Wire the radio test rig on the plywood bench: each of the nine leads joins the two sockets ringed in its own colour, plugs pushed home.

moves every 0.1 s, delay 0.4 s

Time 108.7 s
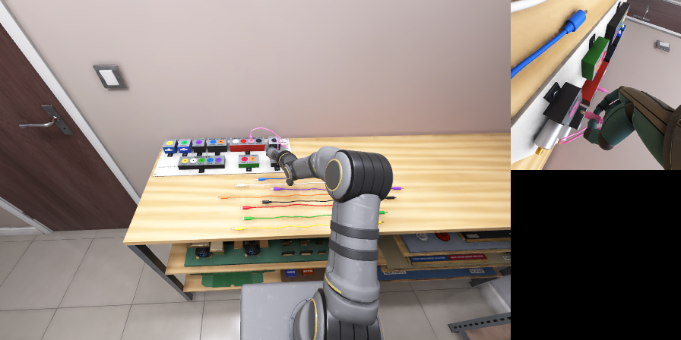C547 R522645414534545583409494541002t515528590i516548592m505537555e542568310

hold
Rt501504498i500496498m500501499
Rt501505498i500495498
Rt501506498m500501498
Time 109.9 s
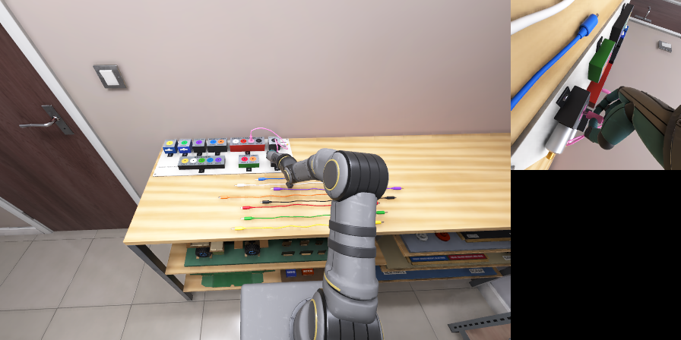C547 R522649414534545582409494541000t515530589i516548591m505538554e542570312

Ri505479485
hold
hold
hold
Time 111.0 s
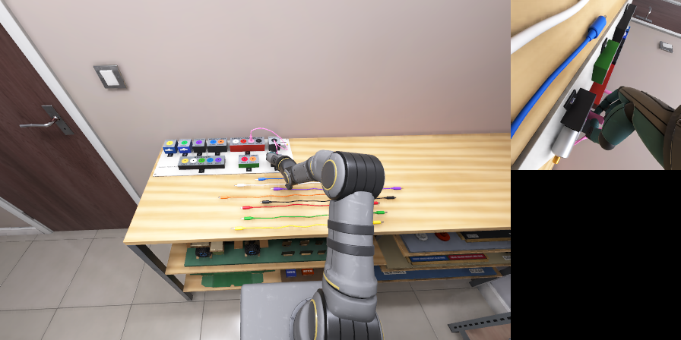C547 R522651414534545583409493541000t513531589i515548591m505538553e541572314

R501447475499504501500t500497500i500504500m500500501
R524452477497513504500t500491501i499509500m500499504
R550464480494523506500t500486501i498514500m500499506
R572480483492531508500t500489501i498512500m500499506
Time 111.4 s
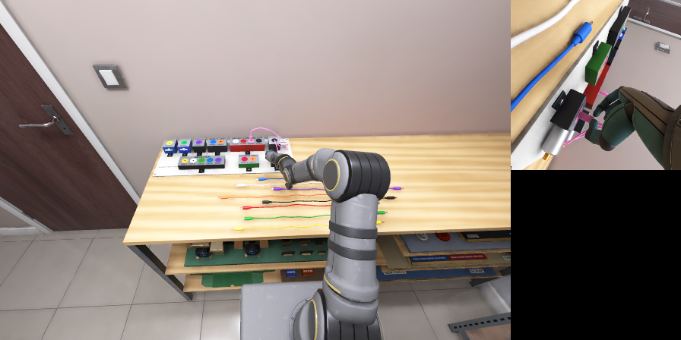C547 R520642411533545583409494540002t513529589i515549591m505538553e541564311

R582493484491534510500t500492500m500500505
R586504483491535510500
R587512480491534510500m500500502
R587517476491533509500
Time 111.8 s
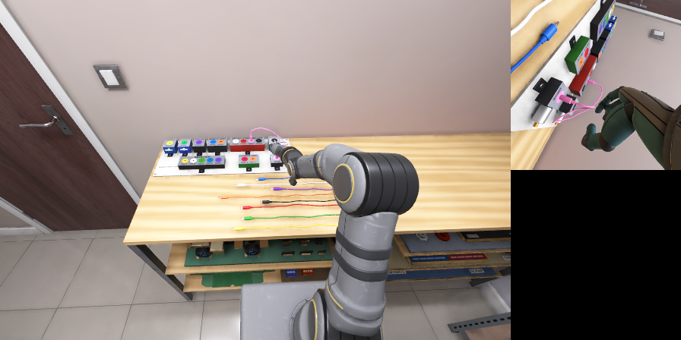C547 R529632404543549575416492553017t513519590i514560592m505537558e539558298

R586520473492531508500
R585520469492529508500
R585518465493527507500
R583516461493525507500
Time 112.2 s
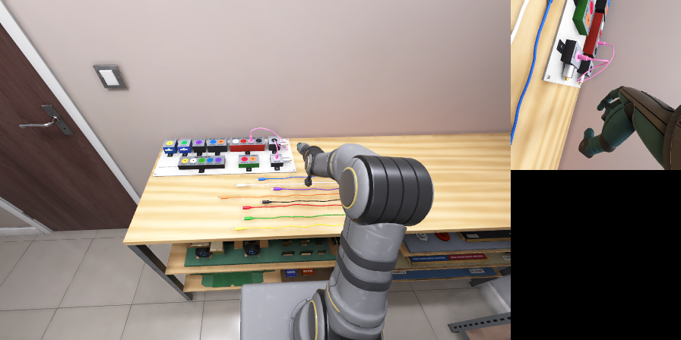C547 R556634397560561551441491581024t513514590i513565592m505536562e539555293

R582515457494522506500
R579514453495519505500
R576515452496516504500
R566519457497512503500
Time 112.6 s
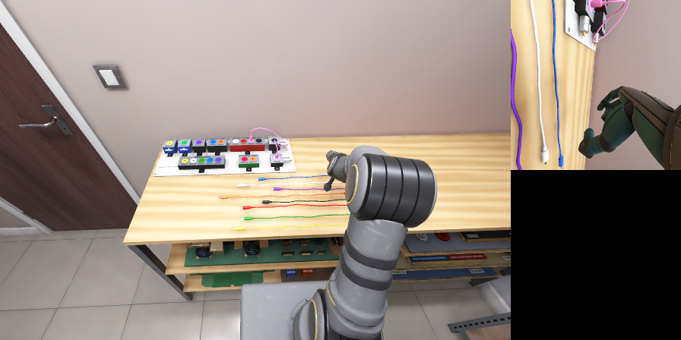C547 R582640387567570526469494595024t513513590i513565592m505536562e541556294

R555523466497509502500e535508496
R540525478e532511501
R528524488499503501500
R516518495
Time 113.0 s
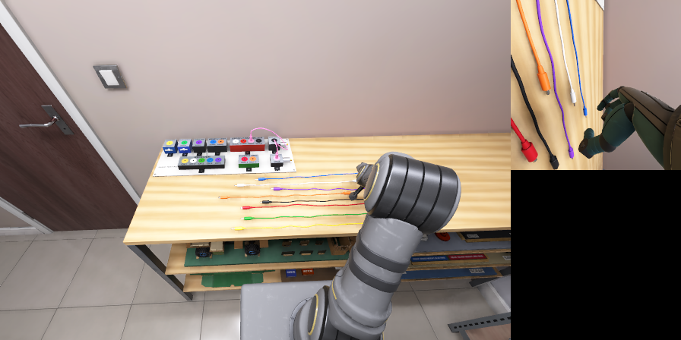C547 R606645372566575508490498599024t513513590i513565592m505536562e548556293

hold
hold
hold
hold
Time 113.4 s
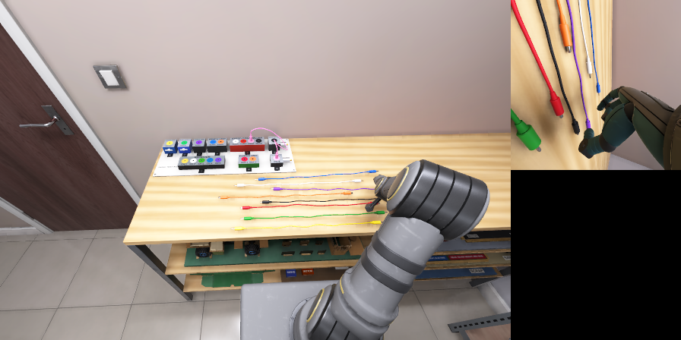C547 R619652364565576503496500600024t513513590i513565592m505536562e558559292

hold
hold
hold
R499500501
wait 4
R505505500500500501500t501504500i501495500
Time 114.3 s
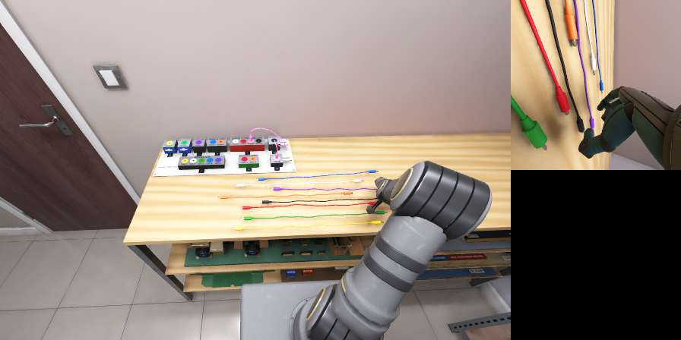C547 R620654364565576503496500600024t513513590i513565592m505536562e560560293

R510511500500500502500
R514515501500500503500i501495500
R515516501500500503500i500495500
R512514501500500503500t500502500i500495500
R510511500t500502500i500495500
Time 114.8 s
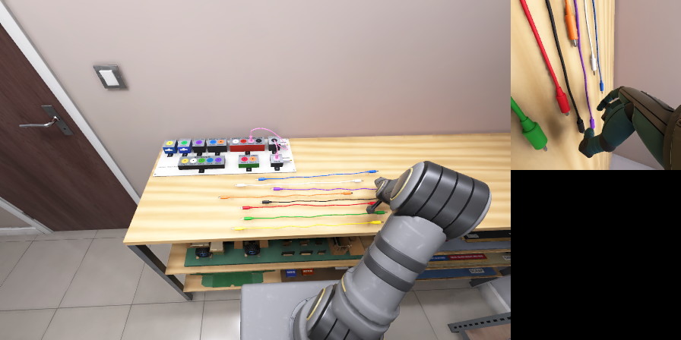C547 R620655364565576503496500600022t513515590i514562592m505536562e560561293

R506508500t500504500i501495500
R505505500t501504500i501495500
R503504501t501504500i501495500
R502503501t500504500i500495500
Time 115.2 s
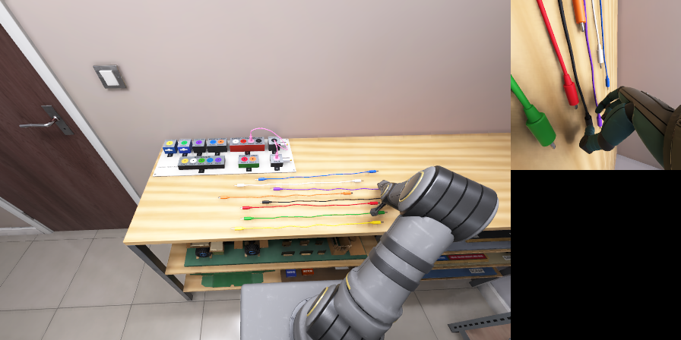C547 R624660364562578503496500600015t514519590i514556592m505536562e567565294

Rt500504500i500495500
Rt500504500i500495500
Rt500504500i501495500
Rt500499500i500499500
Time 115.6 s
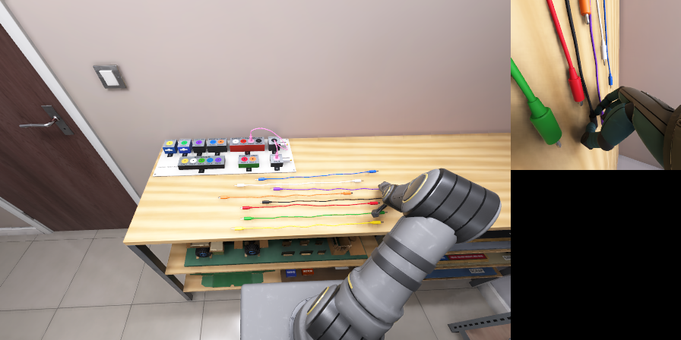C547 R626662364562579503496500600008t515523590i515551592m505536562e568566294

Rt500502499i500497498
Rt501505497i501495496m500500498
Rt501508497i502493496m500500497
Rt501505498i501495497
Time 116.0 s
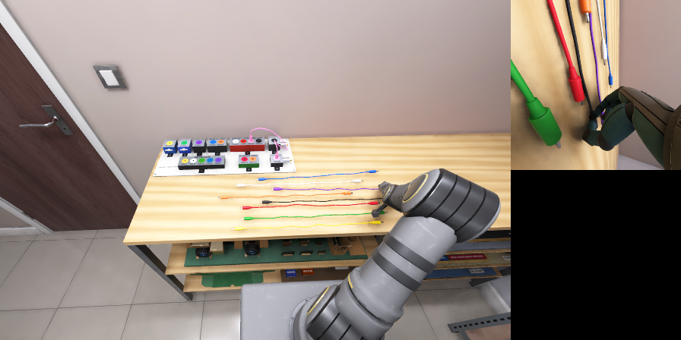C547 R626662365562579503496499600003t515526591i516547592m505536562e568566294

R500499500t501506498i501493497m500500497
R499491500m500500497
R498482502500500501500t500508497i501492496
R490472507501501504500t500505498i501494497m500500497
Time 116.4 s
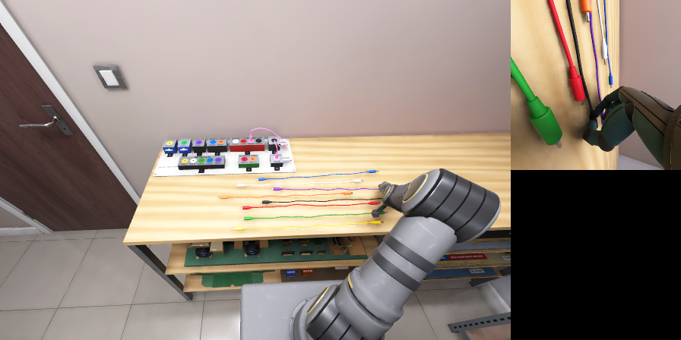C547 R626662365562579503496499600002t515526590i516546591m505536560e568566294

R479467513502502508500t500503498i501496498
R462466523503504515500
R446469532505506521500m500501499
R434472540506507526500
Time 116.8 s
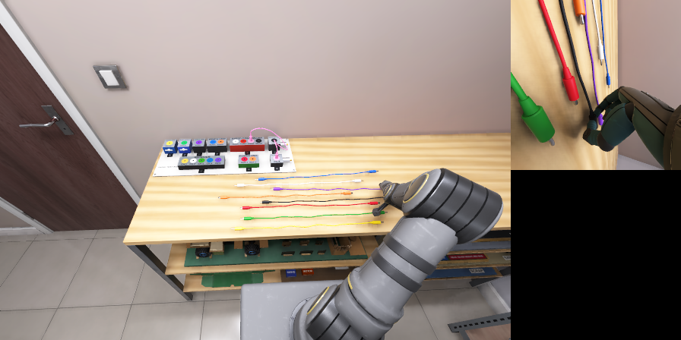C547 R625658365561579503496499600002t515526590i516546592m505536556e567564293

R427475544507507528500
R424478545507507529500
R422481546507507530500t501504498i501495497
R421484546507508531500t501505498i501494497m500500499
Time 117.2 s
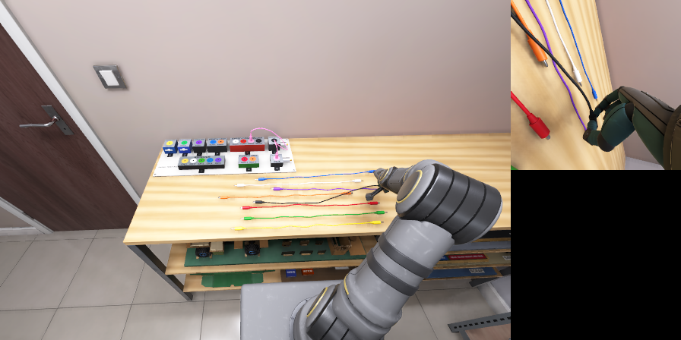C547 R614649372548587504501495600003t515526590i516546592m505537555e562560291

R421486546507508531500t501506497i501494496
R422484546507508530500t500507497i501493496
R423481545507508530500t500508497
R424476544507507530500
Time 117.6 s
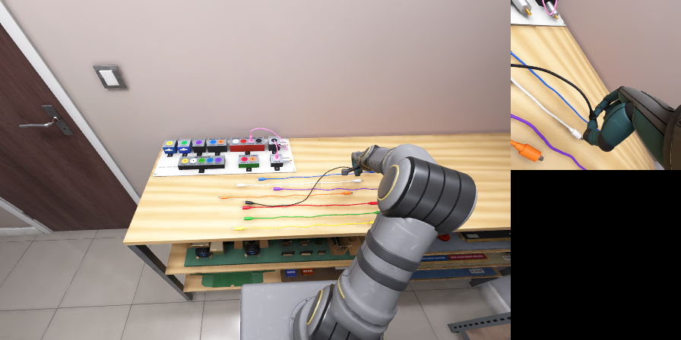C547 R590643386520598508511490599003t515526590i516546592m505537554e555559294

R425472543507507529500i501492495
R425470543507507529500
R425472544507508529500
R424477544508508530500
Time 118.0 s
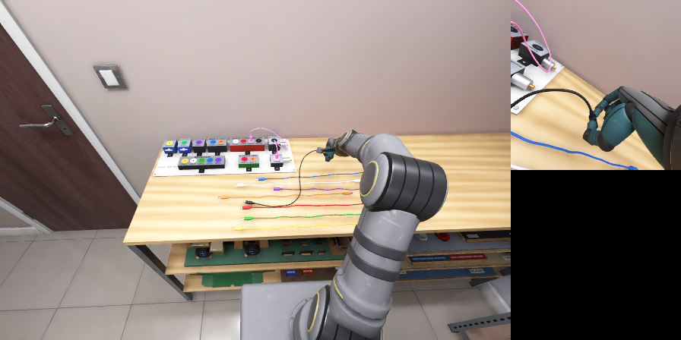C547 R565638400489598515524488596003t515526590i516546592m506537553e550560299

R423484545508508530500
R422494545508508530500
R423503544507508529500
R433514539507507526500
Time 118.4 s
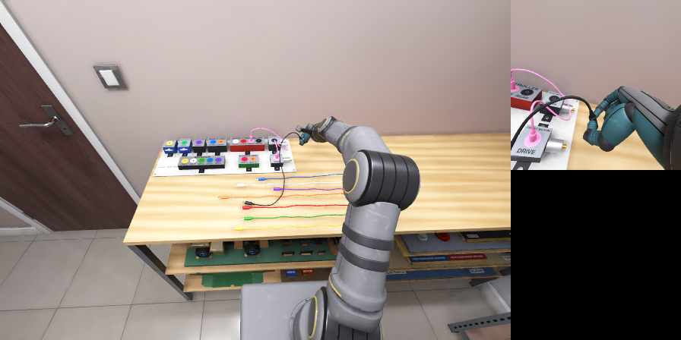C547 R541629414462589524535490593003t514526590i516546592m506537553e546563304

R446523533506506521500
R463532525504504514500
R476537519503503509500
R486537513
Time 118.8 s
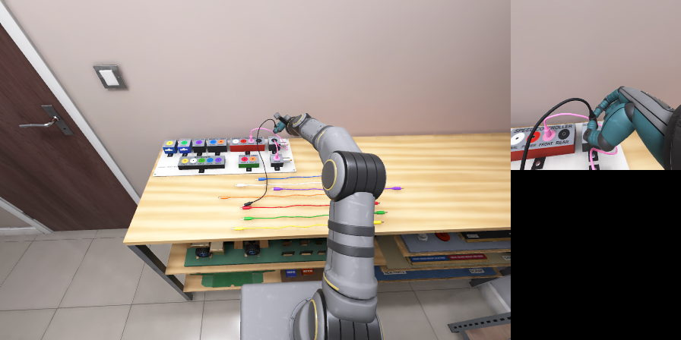C547 R516626429439571535545495589003t514526590i516546592m506537553e541571313

R493532509i502492496m500501499
R498522505t501506498i501494497
Rt500504499i500495498
Rm500499501
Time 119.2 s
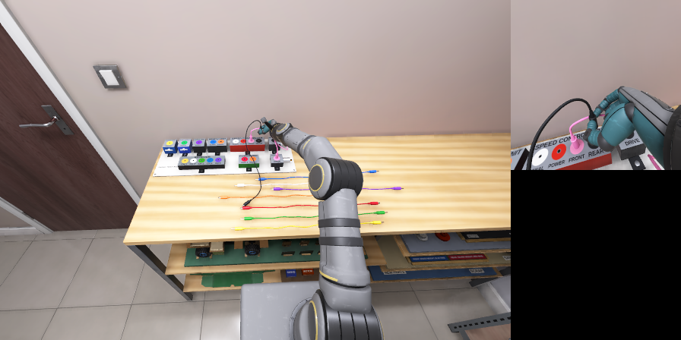C547 R502632437430559540548499588003t514526590i516546592m506537553e539579321

Rt501505498m500499502
hold
hold
hold
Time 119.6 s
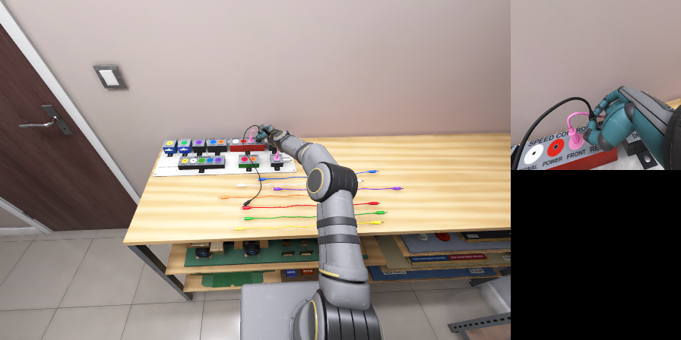C547 R501638439429558541549499587003t514526591i516546593m505538552e540586325

hold
R500499499
hold
hold
hold
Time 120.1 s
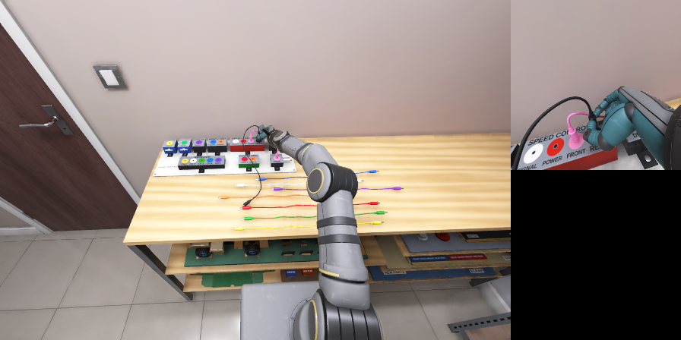C547 R501639439429558541549499587003t515526591i515546593m505537554e540586325

R501503500
R501507500
R501509500
R501509500
hold
R501504500
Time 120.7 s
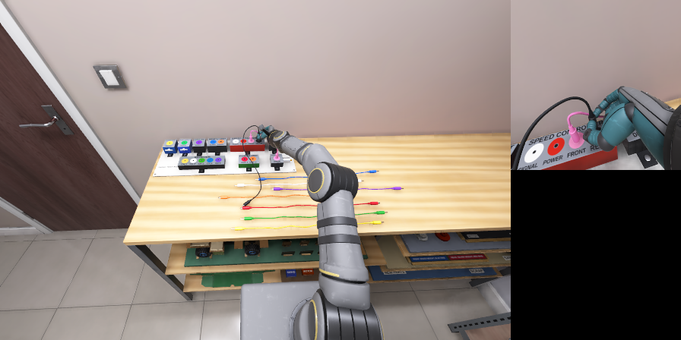C547 R501639439429558541549499587003t515526591i515546593m505537554e540586325

Ri501494497
Rt500506497
Rt500507497i501493496m500500499
Rt500508497i502492496
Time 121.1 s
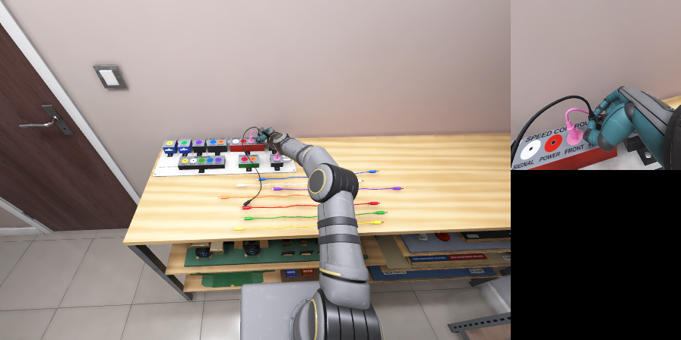C547 R501641439429558541549499587003t515526591i515546593m505537554e541588325

Rt500511495i502489493
Rt502518490i504483488m500500501
R500501500t503525483i504478480
R500504500m500501500
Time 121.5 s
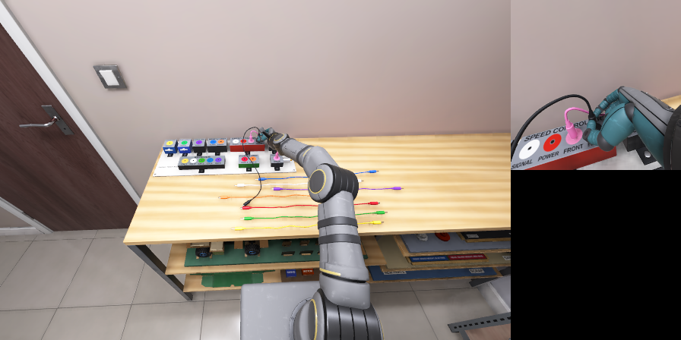C547 R503646439430558541550499587003t515526591i515546593m505537554e542592325

R499508500t503526483i505477480
R499511500m500500499
R500513500t503526482m500500499
hold
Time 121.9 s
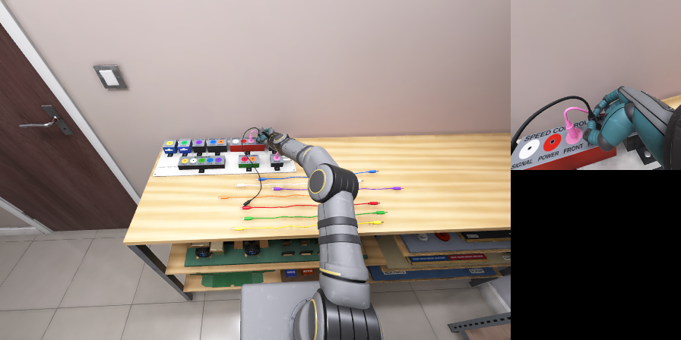C547 R503646439430558541550499587002t515526591i516545593m505537554e542592325

hold
R499507500
hold
hold
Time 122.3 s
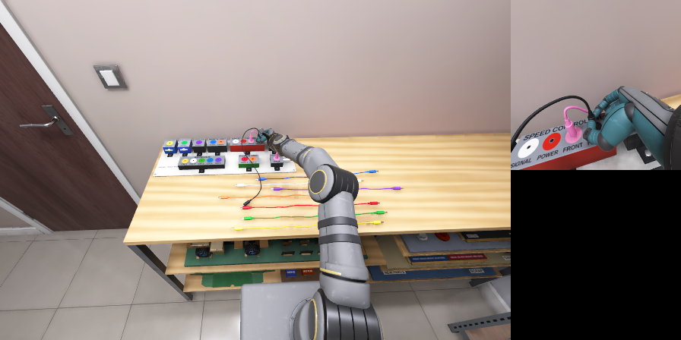C547 R503647439430558541550498587002t515527591i516545593m506538553e542594326

R499503500
R500497500t501519488i503485487m500499502
R504490497t499502497i500504497m500500505
R509480494t498489499i498518499m500498507
R515465492t498486500i497520499m500499507
R518455489500499500500i497517500m500500505
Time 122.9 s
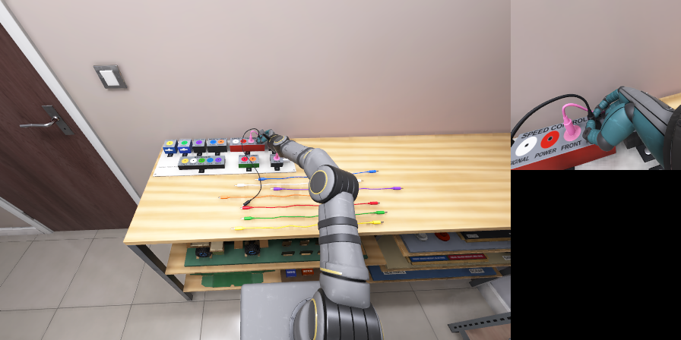C547 R503648439430558541550498587002t516527592i516545593m506538553e542594326

R516448485498496495500t499494500i499507500
R514446479495493489500i500501500
R507455473493488482500
R501468467492483476500
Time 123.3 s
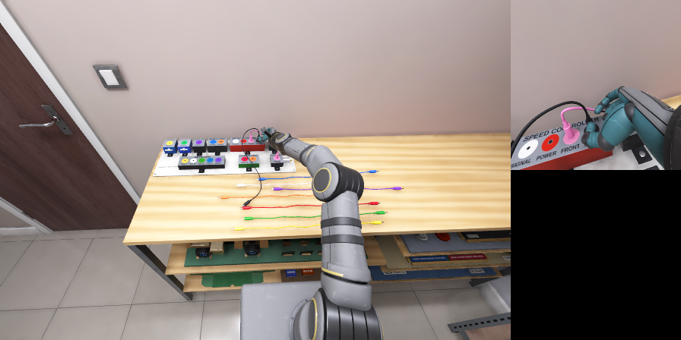C547 R504639437430558541549499587016t514519591i514559592m506536560e544586324

R496482461493478475500
R492492455495473476500
R489499447497469480500
R486504440498466484500e513477475
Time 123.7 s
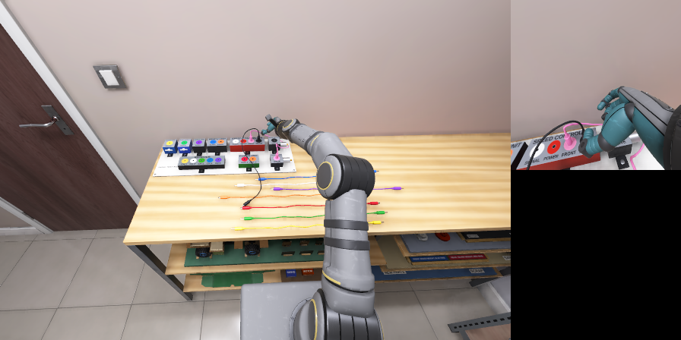C547 R508624432433565534543498590025t513514591i513565591m506537562e540572317

R484510434499464489500
R483517429500462493500
R484526425499461497500
R485533422498462499500
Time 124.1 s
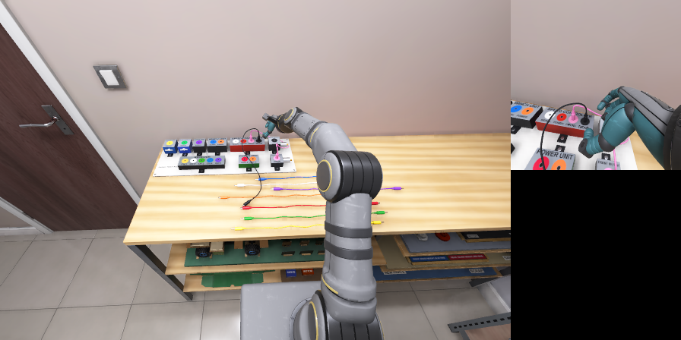C547 R506621418446583514518495598025t513513591i513565591m506537562e538563310

R485539422496463501500
R486543425495465502500
R487544435495471503500
R488543448496478503500
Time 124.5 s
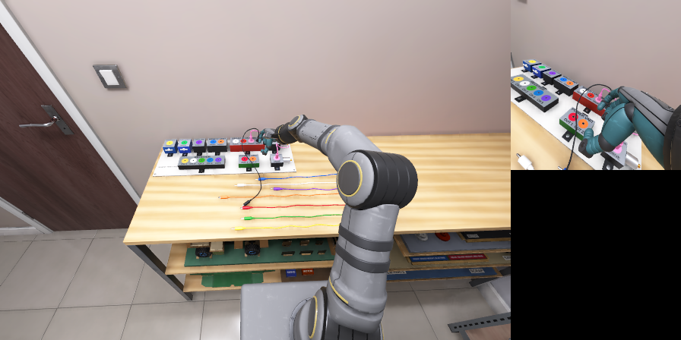C547 R502629396453588494480496598025t513513591i513565591m506537562e545561302

R489538465
R491532478499493501500
R494521489
R497512495
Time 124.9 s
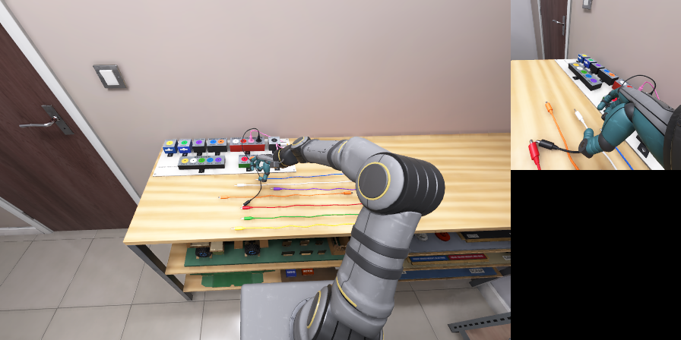C547 R498642373459587474446499584025t513513591i513565591m506537562e551561300

hold
hold
hold
hold
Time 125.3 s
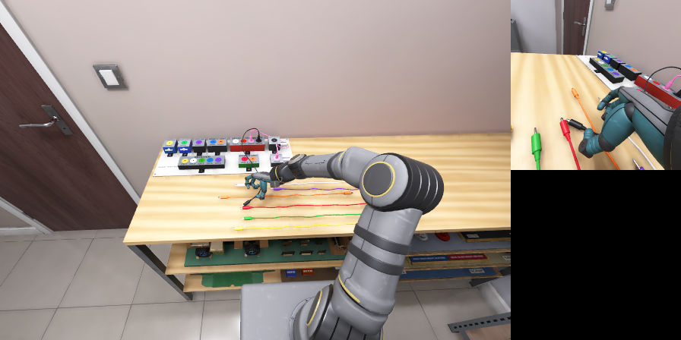C547 R495653363461586468437500577025t513513591i513565591m506537562e554565303

R497506498t500502500i500497500
R495512495500499500500t501508500i501492500
R492517493t501511500i501489500
R492518493t501507500i500499500
R493515494500500499500t500500499i500499499m500500499
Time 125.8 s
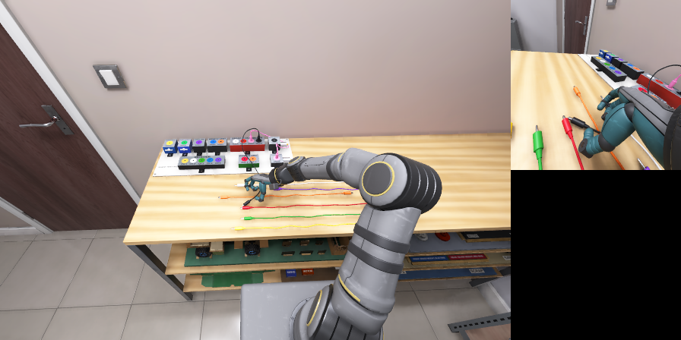C547 R494654363461586468436500577025t513513591i513565591m506537562e555565304

R495512496t499494500i500498500m500499500
R496509497t500499500i501495500
R497508497t500502500m500500501
Ri500498500
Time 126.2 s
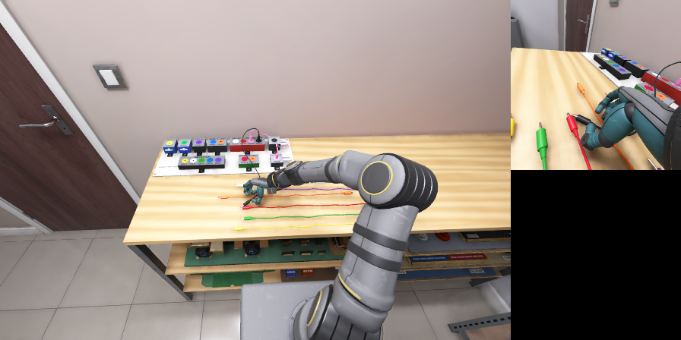C547 R492658361461586467436500576012t514522591i514557591m506537562e555567305

Rt501504500
Rt500501500i500498500
Rt500505498i501495498m500500498
Rt501508497i502491496m500500497
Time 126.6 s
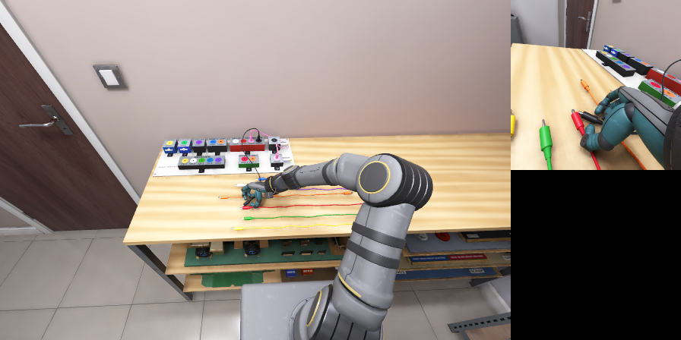C547 R491662360462586467436500577012t514521591i515554591m506536562e556569307

Rt501509497i502491496
Rt500500502i499504502m500500501
Rt499498501i498507503
Rt500498501i499502502
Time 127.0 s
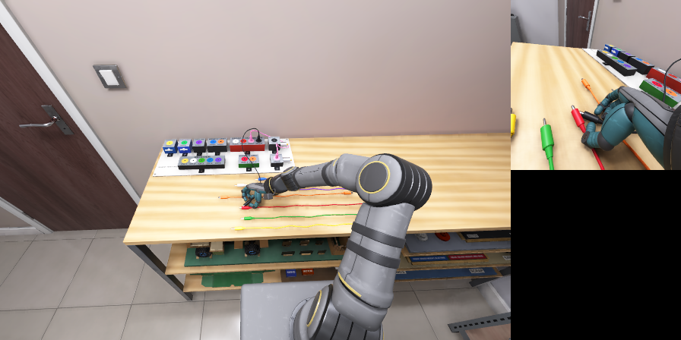C547 R491662360462586467436501577008t514523590i515552591m506537562e556569307

Rt500501499i500496499m500500499
Rt500505498i501491497m500500497
Rt500502500i500498500m500500501
Rt500500501
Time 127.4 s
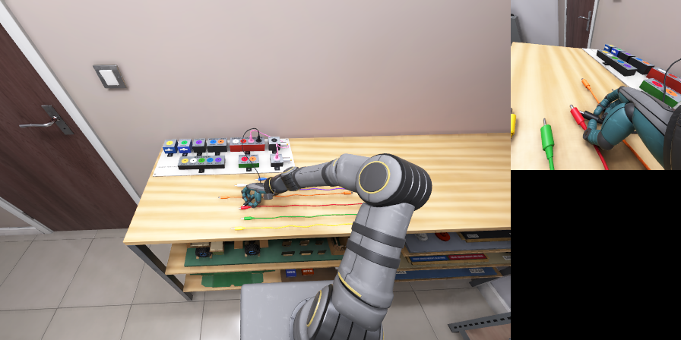C547 R491662360462586467436501577005t515527590i515551591m506537561e556569307

Rt500503499i500498499m500500501
Rt500507498i501494497m500500497
Rt501508497i502493497m500500497
Ri501493497m500500497
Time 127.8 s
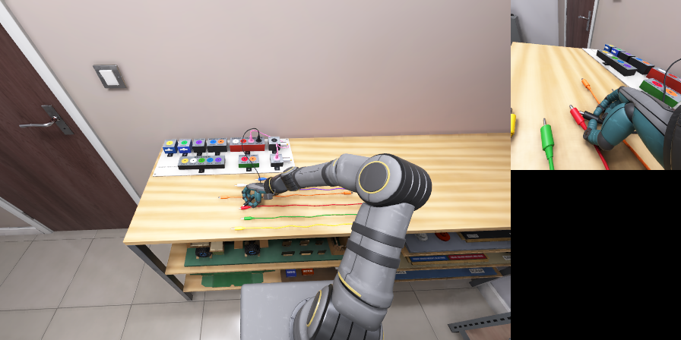C547 R491662360462586467436501577002t515527589i515548591m506537560e556569307

Rt501507497m500500497
hold
Rm500500497
hold
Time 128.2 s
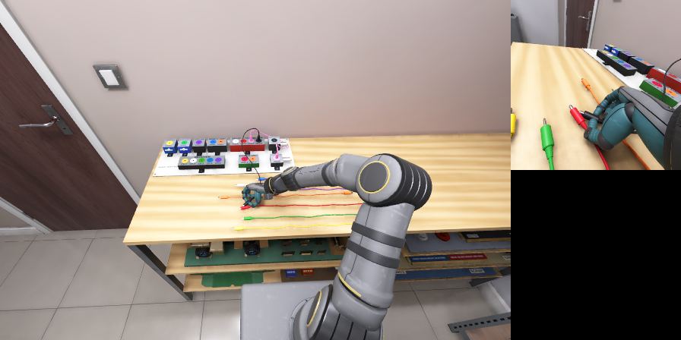C547 R491662360462586467436501577001t515529590i516548591m506537559e556569307

hold
R500490501t500508497m500500498
R501480502501500499500
R504469505504500496500
R508463510508500492500i502492496m500501499
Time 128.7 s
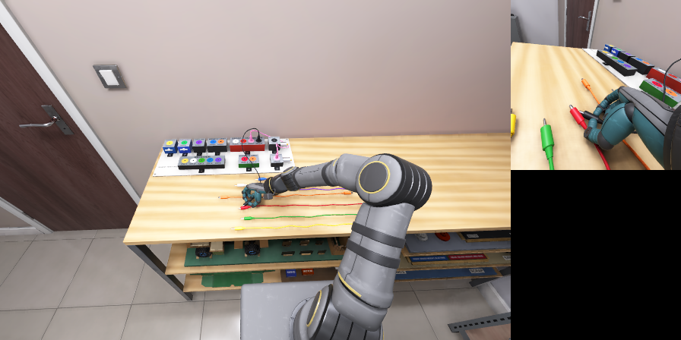C547 R491662360462586467436501577001t515529590i515548591m506537555e556569307

R514459519514500486500
R519458527519500480500
R524459535523500476500
R525460539525500474500
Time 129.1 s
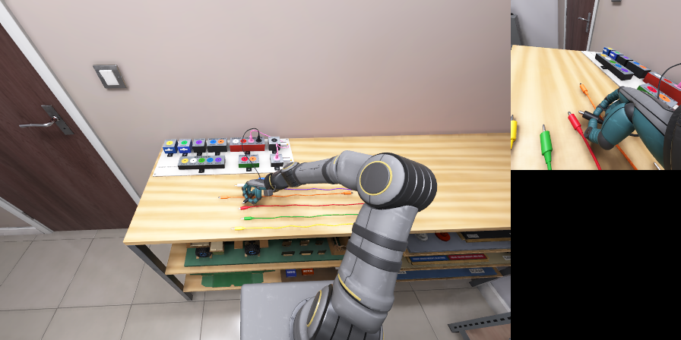C547 R491657360464588469436500577000t514529590i515548592m506537554e554566305

R526462544526501474500
R526465548526501473500t501507497i499494497
R526467553526501473500t502507496i500493496
R525470558526501473500t502508496
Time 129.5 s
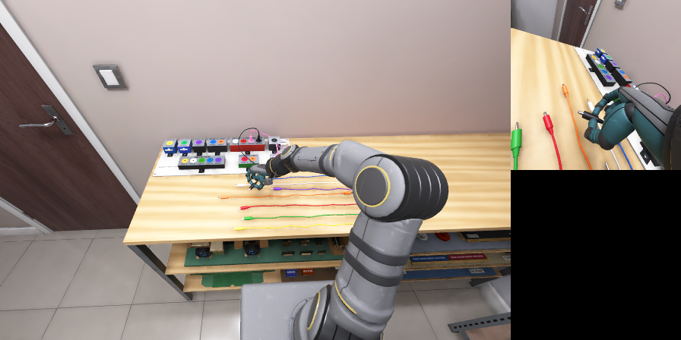C547 R498645369483598487436499576001t514529590i517548592m506538553e547558296

R523473562526501473500
R522477567526501473500
R520481570526501473500
R518487573527500473500
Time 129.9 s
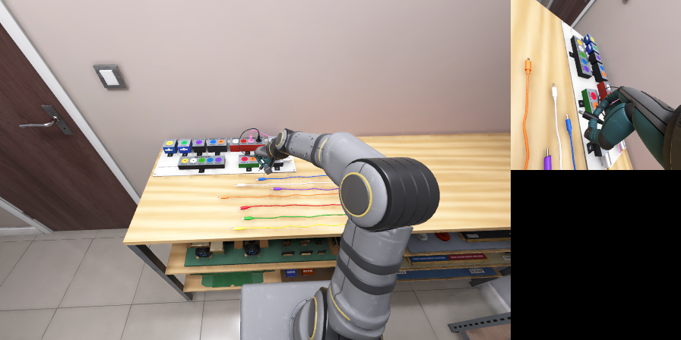C547 R507634385512598514436497576001t515529590i516548592m506538553e539554292

R516494575527500472500
R513501575526500473500
R509510568522500476500
R505519557518499480500
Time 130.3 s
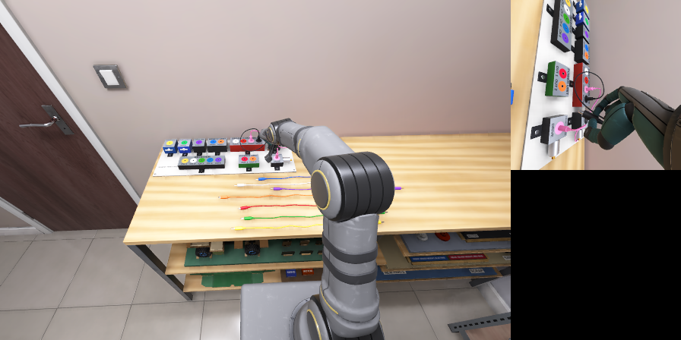C547 R515627406538584538436495576001t515529590i516548592m506538553e530557297

R502529542513499486500
R502536529509499491500
R502537519505499495500
R502533511
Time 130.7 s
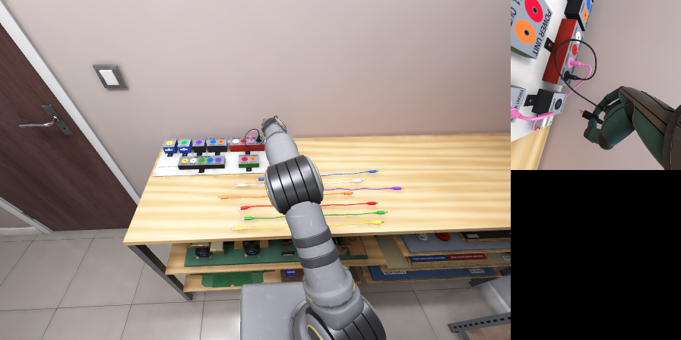C547 R520623429558560556434493575001t515529590i516548592m506538553e514567308

R502523506
hold
hold
hold
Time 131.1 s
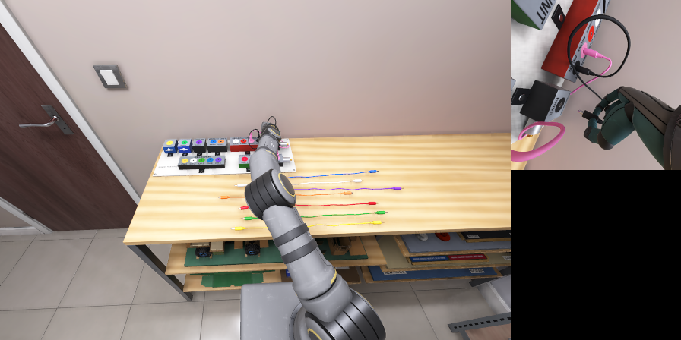C547 R520632439562548562433493574001t515529590i516548592m506538553e506584316

hold
hold
hold
hold
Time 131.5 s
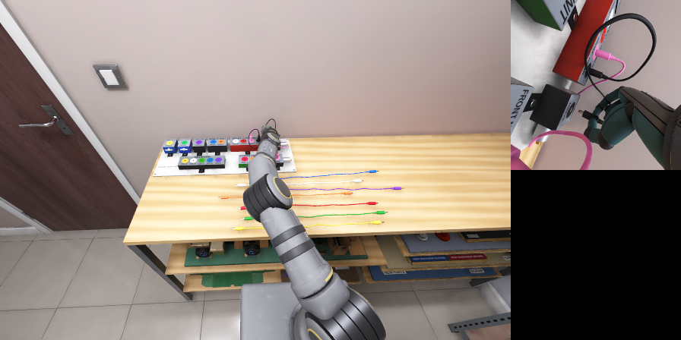C547 R520636440562547562432493573001t515529590i516548592m506538553e505590318

hold
R502500500
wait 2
R502504500500500498500
R502508499501500496500
R502510499501500496500
R501509499
R502506500
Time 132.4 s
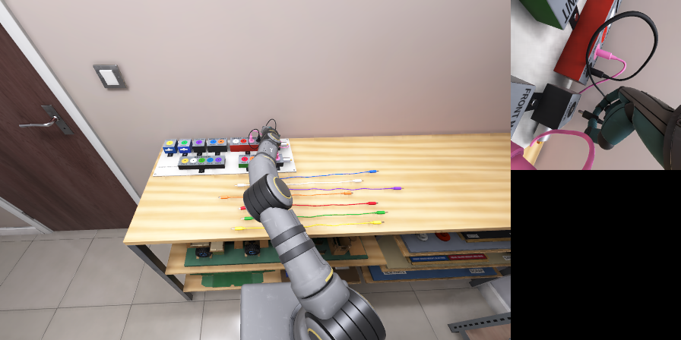C547 R520637440562547562432493573001t515529590i516548592m506538553e505590318

hold
R501502500
hold
hold
